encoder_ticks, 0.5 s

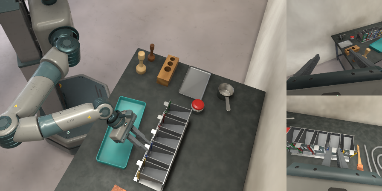R joints 82 133 -80 135 62 -60 -125, 281 -711 948, 52 -47 -71, -67 -74 0, 19. L joints 72 35 -34 120 -99 78 17, 600 53 1122, 43 -75 -50, -86 -51 3, 128. Torso joints 575. Camera 102 -1121 2051, 19 50 -85, 95 -32 3
2982,3558,1143,3590,2753,1367,629,19,2869,2447,1657,3413,925,2939,2245,128,575

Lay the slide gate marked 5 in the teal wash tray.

2954,3560,1245,3574,2840,1331,596,0,2870,2448,1658,3412,926,2940,2245,128,575
